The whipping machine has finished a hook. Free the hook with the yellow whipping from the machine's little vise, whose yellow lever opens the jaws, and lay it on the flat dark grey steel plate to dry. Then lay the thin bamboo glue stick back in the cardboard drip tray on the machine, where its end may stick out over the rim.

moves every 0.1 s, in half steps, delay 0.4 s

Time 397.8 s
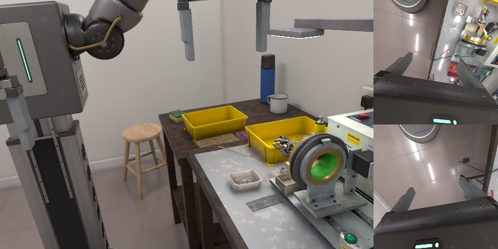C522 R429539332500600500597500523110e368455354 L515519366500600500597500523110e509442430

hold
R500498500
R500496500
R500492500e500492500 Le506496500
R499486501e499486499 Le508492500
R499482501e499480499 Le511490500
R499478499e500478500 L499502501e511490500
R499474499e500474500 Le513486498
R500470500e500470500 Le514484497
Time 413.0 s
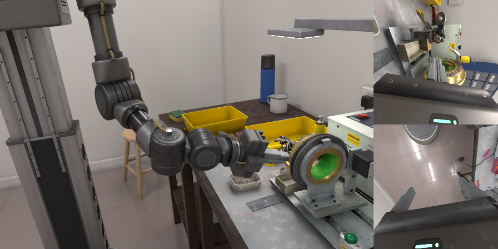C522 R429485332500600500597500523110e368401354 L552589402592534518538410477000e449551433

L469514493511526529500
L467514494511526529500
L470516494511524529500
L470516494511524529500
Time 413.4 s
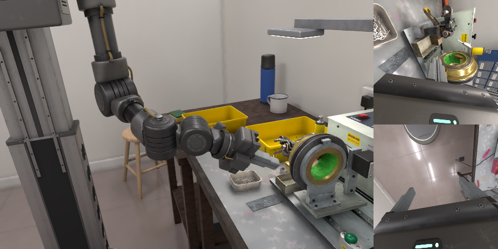C522 R429485332500600500597500523110e368401354 L546593401585552506550422463000e446551443

L473516494511524529500
L474520495513524531500
L480522495511524532500
L486524495511524532500
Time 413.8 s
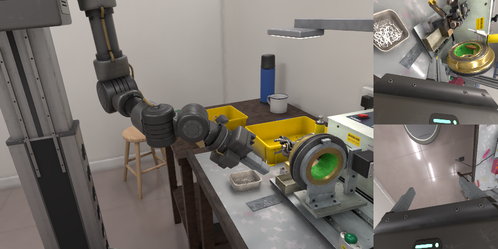C522 R429485332500600500597500523110e368401354 L540596399574567497557436448000e446551450

L490524496511522532500
L494526497511522532500
L497526497511522532500
L496526499510520534500
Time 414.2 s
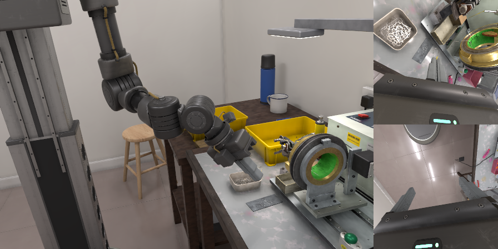C522 R429485332500600500597500523110e368401354 L536600398557582492559453434000e450551453

L496526499510520534500
L496526499511520532500
L497528497511522532500
L497526497511522532500
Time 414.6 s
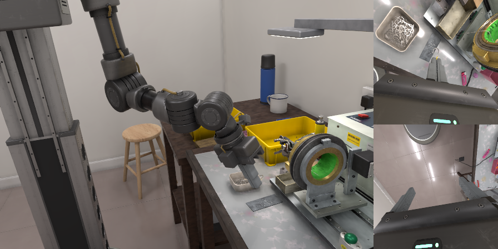C522 R429485332500600500597500523110e368401354 L535605398537593493556472422000e453551448

L497526497510520531500
L499520499507516525500
L499514499505512518500
L497508500503506511500
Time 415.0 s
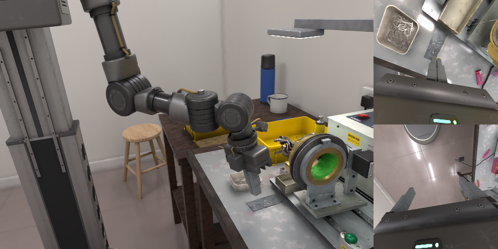C522 R429485332500600500597500523110e368401354 L534611398514599496549490413000e458550437

hold
hold
hold
L500506500
